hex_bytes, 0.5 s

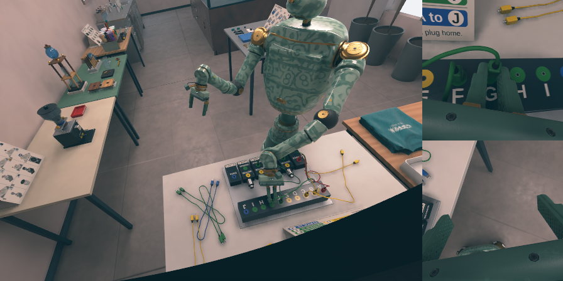R -170 677 883, -30 91 -29, -70 0 72, 110. L 181 893 401, -3 66 -75, -100 0 3, 14. Base. Camera 985, -9 73 68, 99 13 0

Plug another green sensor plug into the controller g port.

8008008008008008000007947FC86680D7F1805FFF800800800
